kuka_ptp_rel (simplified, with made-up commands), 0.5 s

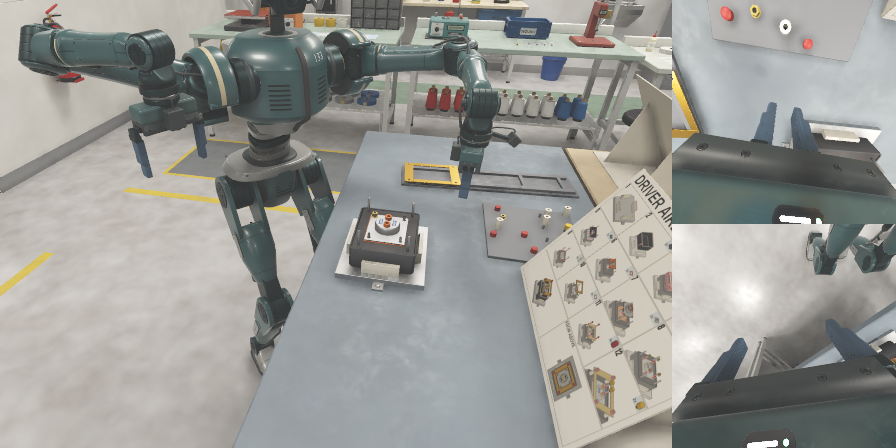R joints 41 115 -20 132 -60 94 -161, 250 -379 235, 0 0 -100, -18 98 0, 110. L joints 100 35 -103 81 -80 83 80, 538 190 109, 0 -1 -100, 57 -82 1, 22. Torso joints 381. Base. Camera 1060 -592 604, -66 50 -56, 60 80 1

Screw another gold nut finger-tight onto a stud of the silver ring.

R: PTP_REL {A1 0.01, A2 0.00, A3 0.06, A4 -0.07, A5 0.05, A6 0.08, A7 -0.04}
L: PTP_REL {A1 -2.54, A2 3.07, A3 -2.93, A4 -16.14, A5 1.61, A6 -1.78, A7 4.21}
